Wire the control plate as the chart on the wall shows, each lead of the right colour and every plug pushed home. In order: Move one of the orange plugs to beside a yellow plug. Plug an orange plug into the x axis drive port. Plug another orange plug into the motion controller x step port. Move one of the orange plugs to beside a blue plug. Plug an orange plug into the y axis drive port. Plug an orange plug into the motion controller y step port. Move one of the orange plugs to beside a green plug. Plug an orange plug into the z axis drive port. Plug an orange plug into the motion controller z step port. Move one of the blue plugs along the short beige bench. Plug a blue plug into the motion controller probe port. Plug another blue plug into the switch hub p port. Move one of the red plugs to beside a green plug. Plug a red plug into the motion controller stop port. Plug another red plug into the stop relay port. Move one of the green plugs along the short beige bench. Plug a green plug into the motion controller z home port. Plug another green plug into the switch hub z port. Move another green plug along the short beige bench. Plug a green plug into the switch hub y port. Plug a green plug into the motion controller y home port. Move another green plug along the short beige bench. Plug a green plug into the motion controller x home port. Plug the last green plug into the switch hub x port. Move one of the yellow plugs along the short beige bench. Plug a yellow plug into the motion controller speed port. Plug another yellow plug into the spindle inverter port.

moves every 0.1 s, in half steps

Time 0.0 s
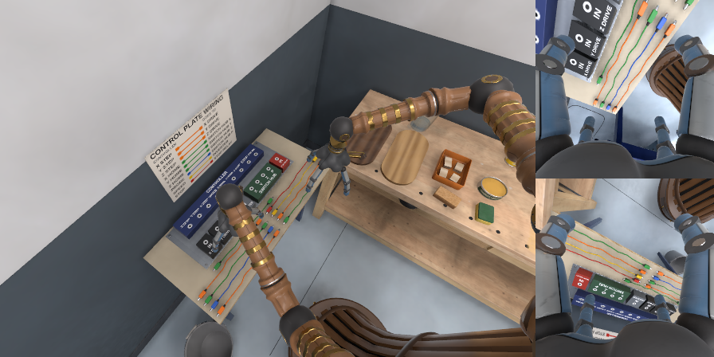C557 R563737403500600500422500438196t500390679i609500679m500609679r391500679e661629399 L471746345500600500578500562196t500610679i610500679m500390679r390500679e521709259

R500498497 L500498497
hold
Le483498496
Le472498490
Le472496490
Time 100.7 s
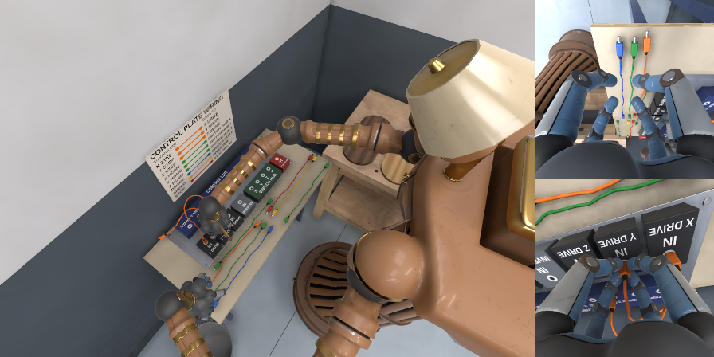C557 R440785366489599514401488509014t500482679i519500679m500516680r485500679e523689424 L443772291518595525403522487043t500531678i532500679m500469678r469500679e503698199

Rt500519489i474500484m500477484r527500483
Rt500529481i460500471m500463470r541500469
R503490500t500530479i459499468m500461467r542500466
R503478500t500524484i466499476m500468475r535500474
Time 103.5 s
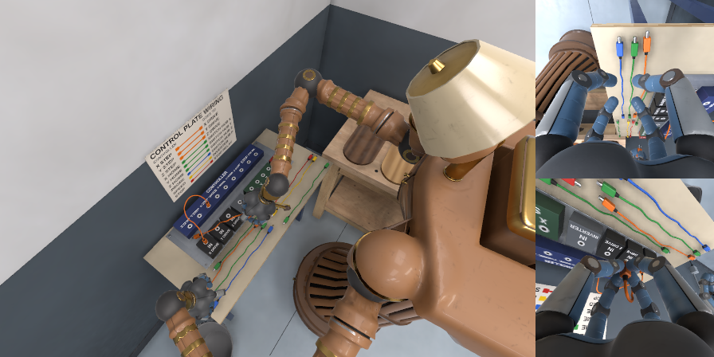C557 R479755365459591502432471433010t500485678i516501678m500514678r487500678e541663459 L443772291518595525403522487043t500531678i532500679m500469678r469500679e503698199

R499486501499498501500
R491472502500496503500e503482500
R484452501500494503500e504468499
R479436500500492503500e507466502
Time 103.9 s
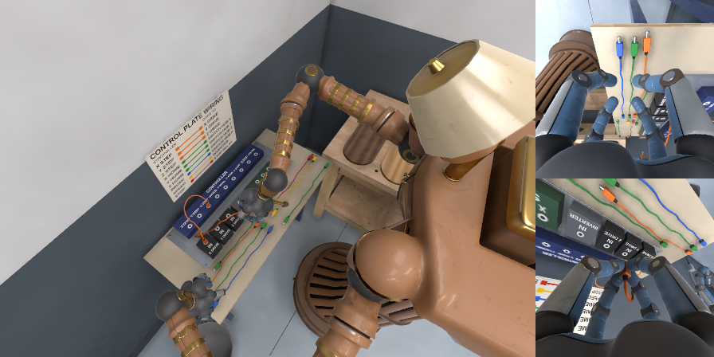C557 R476748366458591500435470430010t500485678i516501678m500514678r487500678e542659460 L443772291518595525403522487043t500531678i532500679m500469678r469500679e503698199

R474428502501492504500e510462505
R474426502500492506500e510462502
R474426502500490506500e511466503
R474424502500490506500e511468503
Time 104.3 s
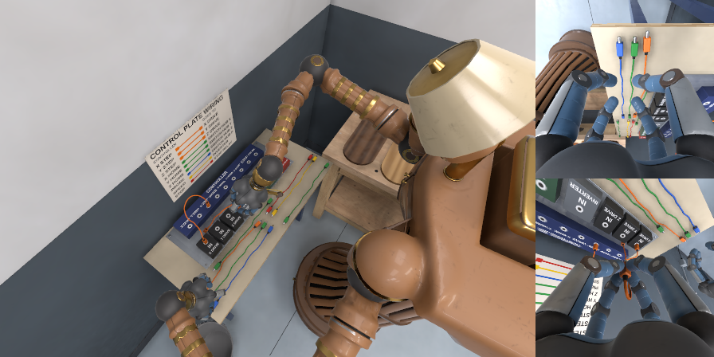C557 R470732366455589497441468426010t500485678i516501678m500514678r487500678e545650460 L443772291518595525403522487043t500531678i532500679m500469678r469500679e503698199

R474426502498490504500e511472503
R477426502500490506500e513472505
R487426504500484506500e517476509
R498428507498478504500e526478520
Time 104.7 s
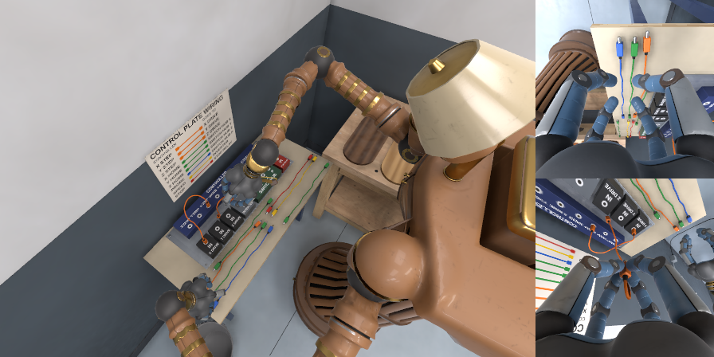C557 R465715366452588492451466420010t500485678i516501678m500514678r487500678e549643462 L443772291518595525403522487043t500531678i532500679m500469678r469500679e503698199

R518442511498472504500t500523485i466499476m500468476r535500474
R536460510498466504500t500526482i463499472m500464472r538500470
R550480511499464501500t500529480i459500468m500461468r542500466
R557494512500464500500t500530479i458500466m499459466r543500464 L504498502
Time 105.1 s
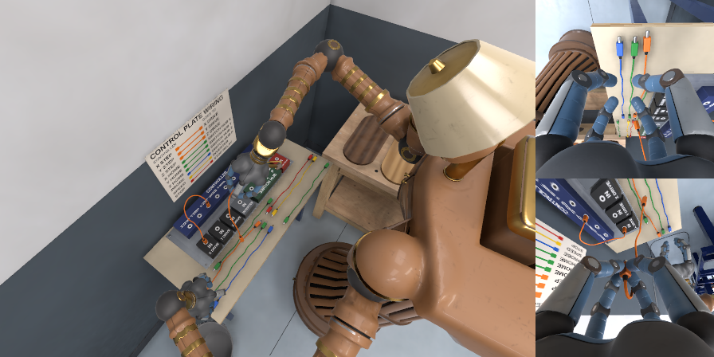C557 R473708368455587479473465410009t500486678i516501678m501514678r487501678e558642471 L443772291518595525403522487043t500531678i532500679m500469678r469500679e503698199

R562502511499466501500e542522543 L511500512501500499500
R565506511500466500500 L519500526
R565504511500464500500 L532502544504500496500
R563506513499464499500 L543504558509500495500
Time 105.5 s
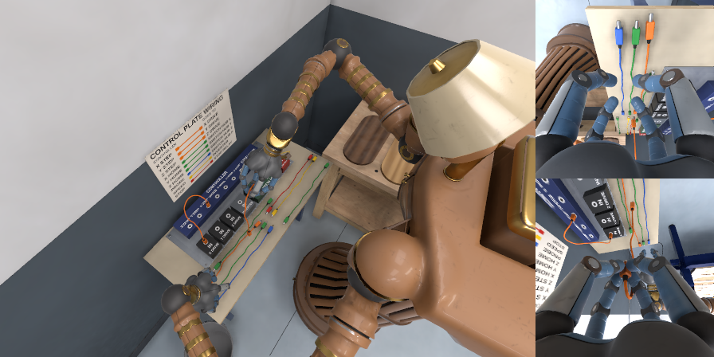C557 R487709370461586468499465406009t500486678i516501678m501514678r487501678e568647480 L448772299520594528404524488043t500531678i532500679m500469678r469500679e502700200

R557514512499466499500 L547504569509500495500e488524516
R552520509499470499500 L548504570507500493500
R539530507499478499500e519532518 L549504569507500493500
R529536506501484499500e511528512 L548504567509500495500
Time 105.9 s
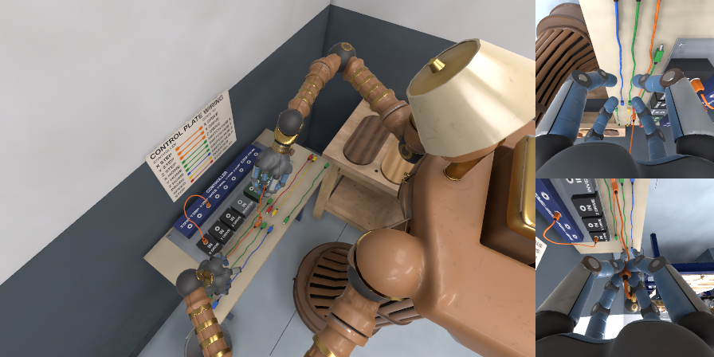C557 R497715371468586461517464408009t500486678i516501678m501514678r487501678e575655487 L459773314524591533405529489043t500531678i532500679m500469678r469500679e500706204

R520534504501488499500t500528480i460499469m499462469r541499467e504528507 L548504567509500495500
R513532505t500522485i467499476m499468476r534499475 L549506569510500493500
R508530503500498500500t500521486i468499478m499470478r532499477 L545508567509500495500
R507526502500498500500 L544514563507500496500e486530529
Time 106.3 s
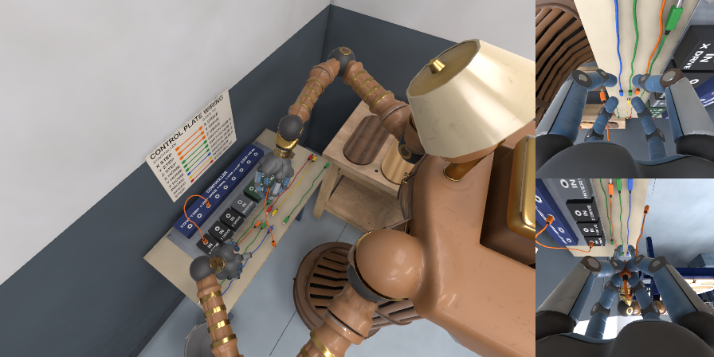C557 R499721372471587460521465409009t500485678i516501678m500514678r487500678e576660488 L468775328528588538406534491043t500531678i532500679m500469678r469500679e497713209

R506524500 L539522551506500497500e489526526
R504522499 L534526543
R503520500 L523520528
R504518502 L515514516501500499500
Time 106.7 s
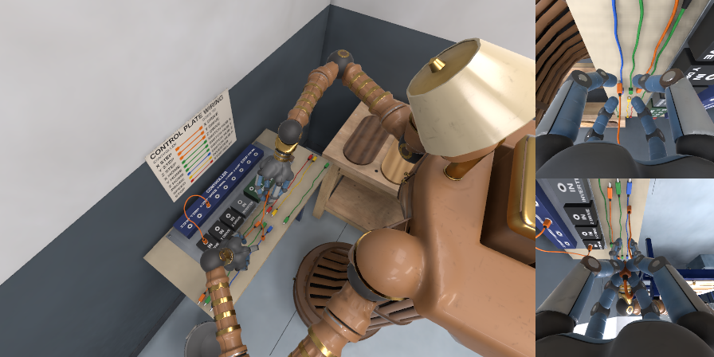C557 R499727372471587459522465409009t500485678i516501678m500514678r487500678e575663488 L475781337529587540407535492043t500531678i532500679m500469678r469500679e496718213

R504514502
R503512500
R503508500
R504504502
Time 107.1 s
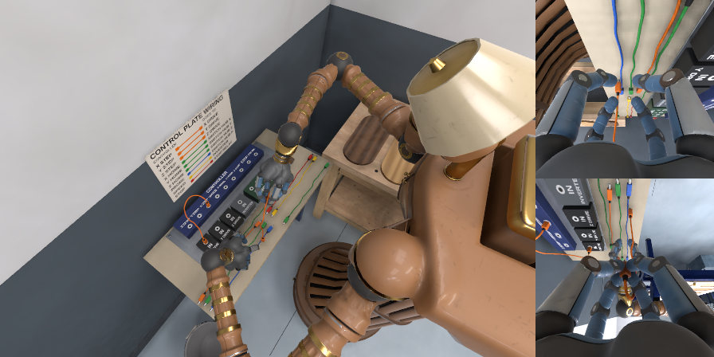C557 R499730372471587459522465409009t500485678i516501678m500514678r487500678e575665488 L475781338530587540407536492043t500531678i532500679m500469678r469500679e496719214

hold
hold
hold
L514508515499512501500
L526518528499524501500
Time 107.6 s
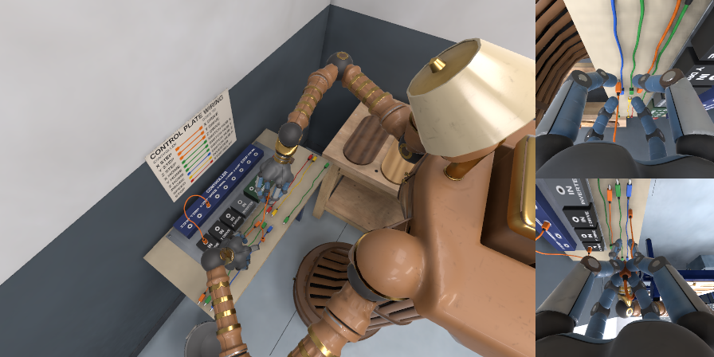C557 R499730372471587460522465409009t500485678i516501678m500514678r487500678e575666488 L476782339531587539407535495043t500531678i532500679m500469678r469500679e494719215

R501500501 L534526540499532501500
L539530546499538501500
L542530546499538501500e450506567
L542530543500532503500e459506562
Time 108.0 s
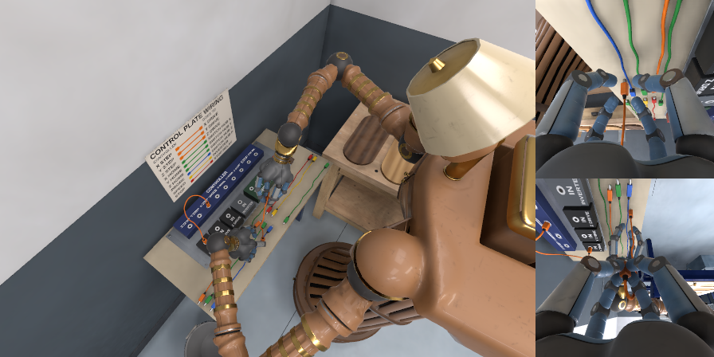C557 R499730372471587460521465409009t500485678i516501678m500514678r487500678e575666488 L484789348540587528409535520043t500531678i532500679m500469678r469500679e485721228

L541526536500520503500
L538522527499510501500
L529516517
L519510509501500501500
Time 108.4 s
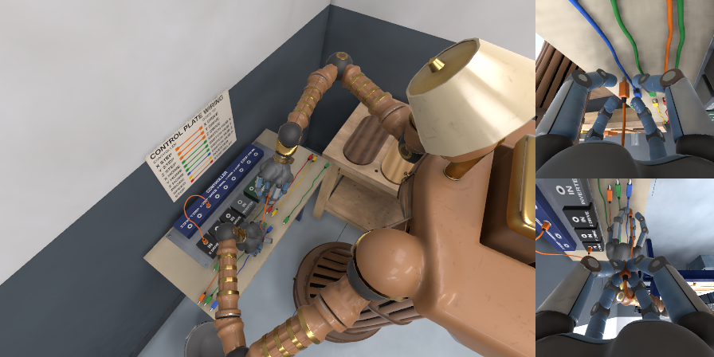C557 R499730372471587460522465409009t500485678i516501678m500514678r487500678e575666488 L492794354542588523411534529043t500531678i532500679m500469678r469500679e482723235

L511504503
L504500502
hold
hold
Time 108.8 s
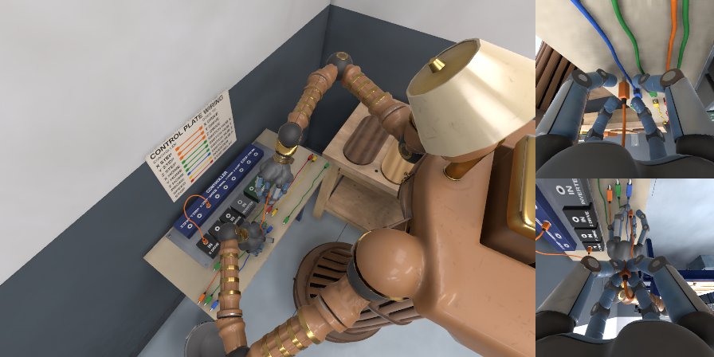C557 R499730372471587460521465409009t500485678i516501678m500514678r487500678e575666488 L492795354541588524411534530043t500531678i532500679m500469678r469500679e482724235

Lt500498501i497500500m500501501r502500500
Lt500496501i495500500m500504501r505500500
Lt500496500i495500500
Lt500494500i495500500m500506500r505500500
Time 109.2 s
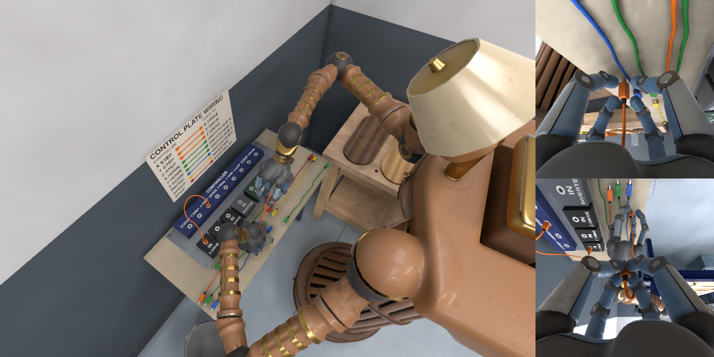C557 R499730372471587460521465409009t500485678i516501678m500514678r487500678e575666488 L492795354541588524411534530036t500528679i527500679m500472679r473500679e482724235

Lt500494500i494500500m500506500r505500500
Lt500495500i494500500m500506500r505500500
Lt500494500i494500500m500506500r505500500
Lt500495500i494500500m500506500r505500500
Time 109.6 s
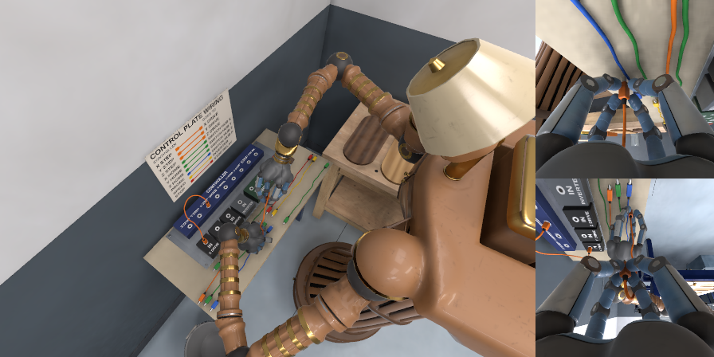C557 R499730372471587460521465409009t500485678i516501678m500514678r487500678e575666488 L492795354541588524411534530022t500520679i521500679m500479680r478500679e482724235

Lt500495500i494500500m500507500r505500500
Lt500494500i494500499m500507499r505500500
Lt500494500i493500499m500507499r506500500
Lt500498499i498500499m500503498r502500499
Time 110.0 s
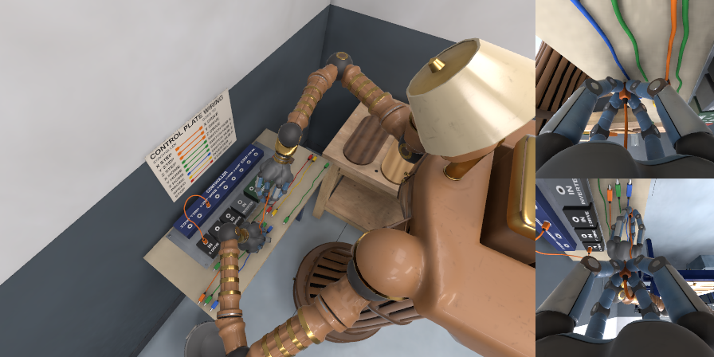C557 R499730372471587460521465409009t500485678i516501678m500514678r487500678e575666488 L492795354541588524411534530013t500516681i516500680m500483681r482500680e482724235

Lt500488492i482500489m500520488r518500489
Lt500476483i467500475m500536474r533500475
Lt500468476i457500464m500545463r543500465
Lr541500467
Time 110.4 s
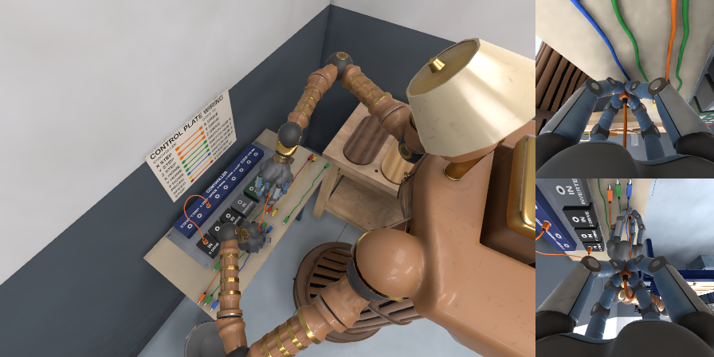C557 R499730372471587460521465409009t500485678i516501678m500514678r487500678e575666488 L492795354541588524411534530010t500514678i514500678m500486679r485500677e482724235

L503496500t500470478
R501500504500502500500 L501482499i459501466
R500504508501506499500 L500464494
R497508514503512497500 L496438490
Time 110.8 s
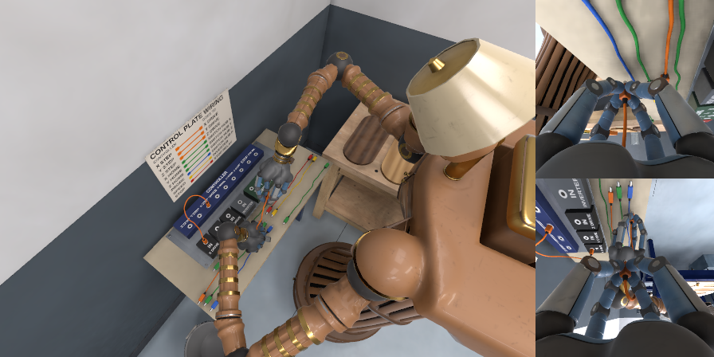C557 R498731373470587461518465408009t500485678i516501678m500514678r487500678e575666488 L492789353541588524411534530009t500514678i514500678m500486679r485500677e482723234

R494510517506516497500e496486496 L491414487e483456491
R492512518506518497500e492484494 L491402484e481448491
R491512517504518496500e490490493 L491400484e483450491
R491514517504518496500e488492492 L489402485e483450494
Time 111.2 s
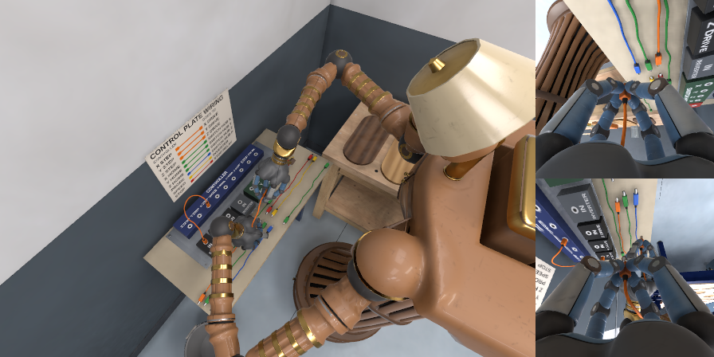C557 R496733377469589468506468405009t500485678i516501678m500514678r487500678e574663487 L490771350540588524410533529009t500514678i514500678m500486679r485500677e479712231

R489514518506520495500 L486402488e482448498
R489512518506520495500 L475404493499500499500e479446503
R491512517504518496500t500523485i466499476m500468476r534500475 L463410501499500501500m501543464r540499468e474444516
R489514518504518496500t500522486i468499478m500470478r533500477 L443430517496498504500e466448534
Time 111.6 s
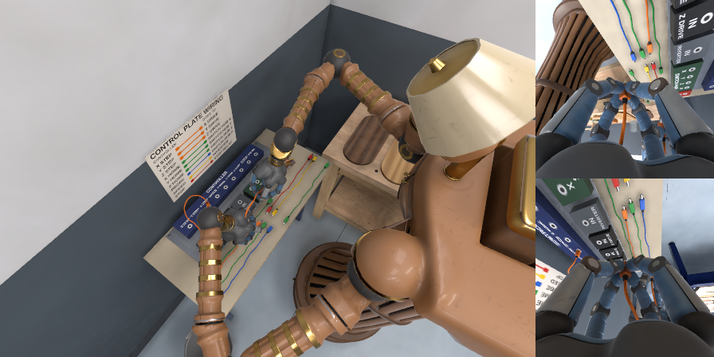C557 R493737381468592476489472405009t500485678i516500678m501514678r487501678e571661485 L482748349539589524410532529009t500514678i514500678m500486679r485500677e475700230

R488514516503518494500 L425454534494498508500e460454551
R488512514503518494500 L415474543494498508500e459462562
R488512514505518493500 L412486546493496510500e462466565
R487512512505518493500 L410490547494496511500e464466568
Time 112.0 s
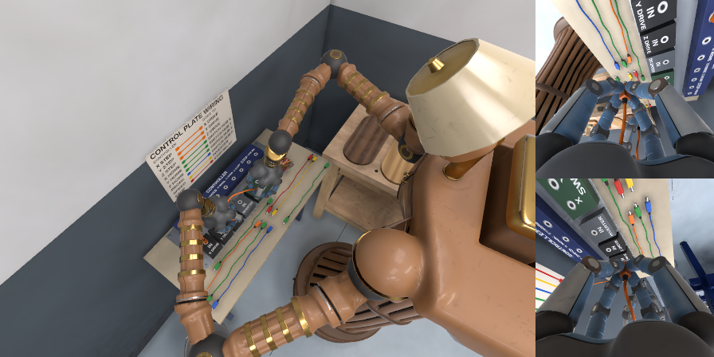C557 R489741385470594483474475407010t500485678i516500678m501514678r487501679e568660483 L462743358533592519407528525009t500514678i514500678m500486679r485500677e466690242

R485512511504518496500 L412492549495496513500e469472569
R485512511504518496500 L412492549494494514500e471474572
R485512511503520494500 L412492549494494514500e473470577
R484514509503520494500 L413492550492496512500e475472582
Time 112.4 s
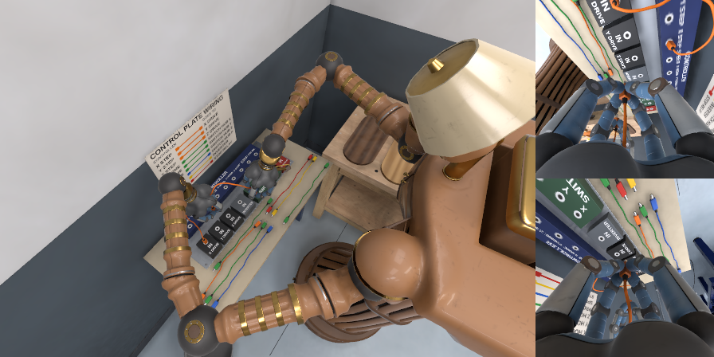C557 R486744387472595489462478410010t500485678i516500678m501514678r487501679e563660480 L444742367526595517405523521009t500514678i514500678m500486679r485500677e460684257

R483514508503518494500 L411494551492496512500e479472584
R480516505502518493500 L411498551494496514500e484478586
R480520505502518493500 L419506547494496514500e488488584
R484530504503516494500 L436530540495496513500e493504572
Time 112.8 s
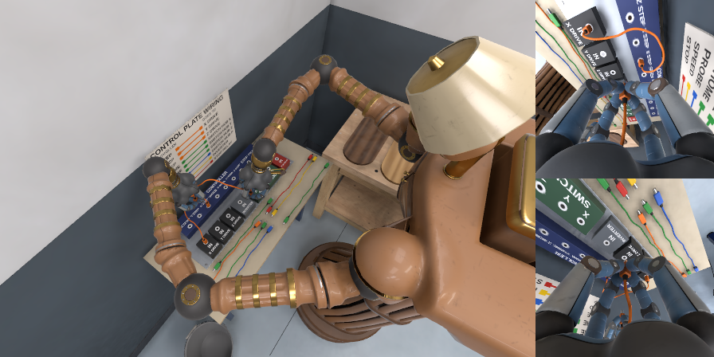C557 R480749389477597495447483417010t500485678i516500678m501514678r487501679e557660476 L422743379518598511403516518009t500514678i514500678m500486679r485500677e456679275

R487540504502514496500 L455554528495496510500e496520558
R490542501500510497500 L474566516e500530538
R494540503500508497500 L488568508e502534523
R497538503 L497568503e504536513
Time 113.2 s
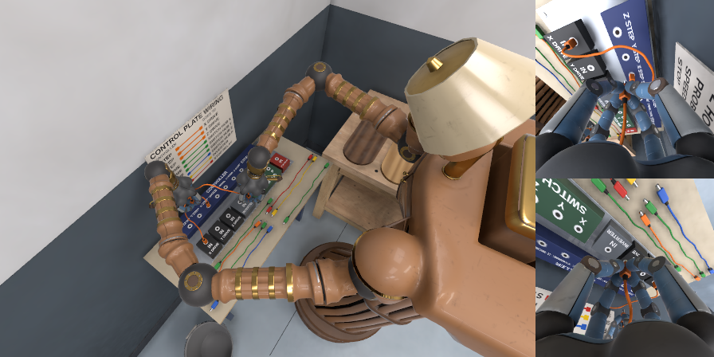C557 R478758389479598497440485421010t500485678i516500678m501514678r487501679e554666473 L417757383516598510402514516009t500514678i514500678m500486679r485500677e456684283

R500540500500502500500 L501566501t500470478i459502466r539498469e504536513
R500538500 L503564500
R501536501501502501500 L504562499500500503500
R504534502 L503560500
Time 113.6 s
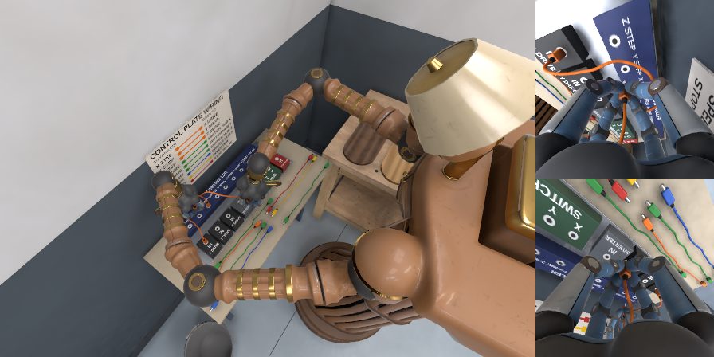C557 R477766389479598498439485422010t500485678i516500678m501514678r487501679e552672472 L416770382515598510402513516009t500514678i514500678m500486679r485500677e457692284

R503530500 L503554500
R503522500 L503540500e505520512
R504512502 L506524500i458500465m500543464r540500467
R504504502
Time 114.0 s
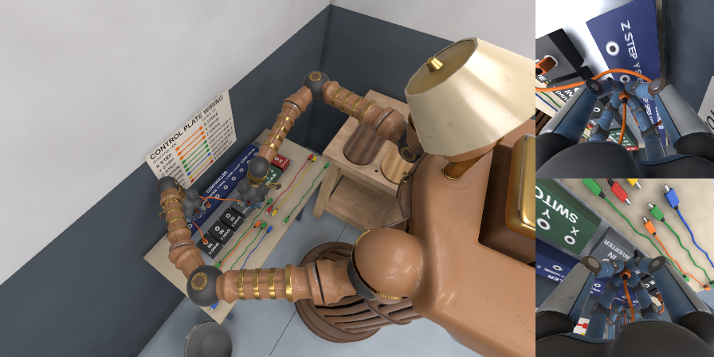C557 R477772389479598498439485422010t500485678i516500678m501514678r487501679e552675472 L417780382515598510402513516009t500514678i514499678m500486679r485500677e458696285

L503500500
hold
hold
Ri468500478m499470479r533499476 L503502500
L503508500501500499500
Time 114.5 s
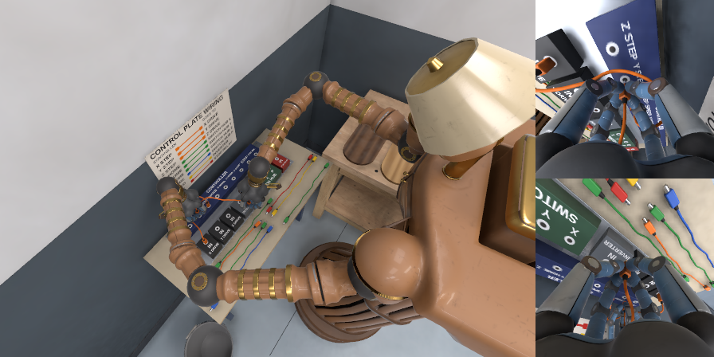C557 R477772389479598498439485422010t500485678i516500678m501514678r487500679e552675472 L416781382514598510402513516009t500514678i514499678m500486679r485500677e458697285

L501512501
L501512501
R503498500 L504514502
L504518502
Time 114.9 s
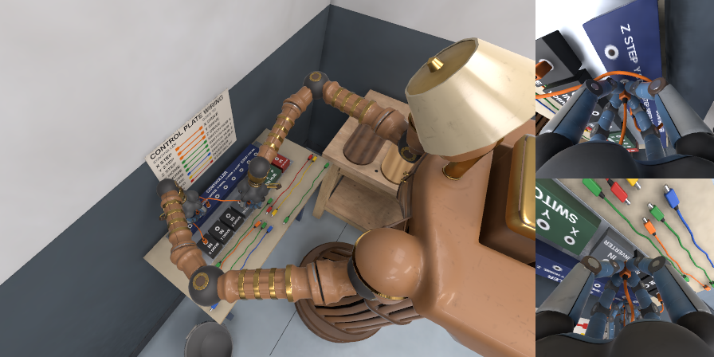C557 R477772389479598498439485422010t500485678i516500678m501514678r487500679e552675472 L416784382515598511402513516009t500514678i514499678m500486679r485500677e459699286

L504522502
L504526502
L504524502
L504520502
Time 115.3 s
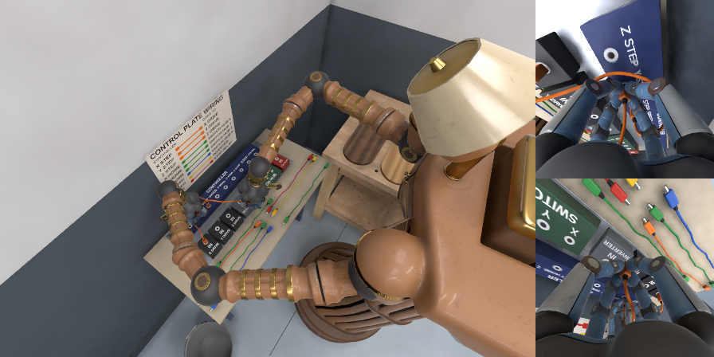C557 R478772389479598498439485422010t500485678i516500678m501514678r487500679e552675472 L416786382515598511402513516009t500514678i514499678m500486678r485500677e459700286

R501500501499500499500 L504512502
L504502502
L504502502e498496510
L504502502
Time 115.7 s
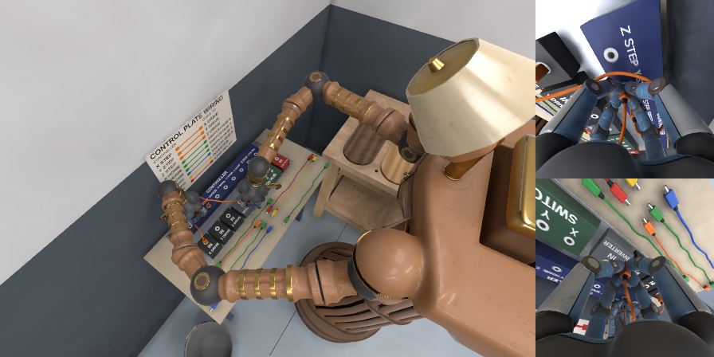C557 R477772389480598497439485422010t500485678i516500678m501514678r487500679e552676472 L416786382515598511402513516009t500514678i514499678m500486679r485500677e459700286

R503496500
hold
Lt500471479i459501466r540500468
Lt500481486i471501477m500531476r528500479
Lt500501496i496501493m500505492r504500494
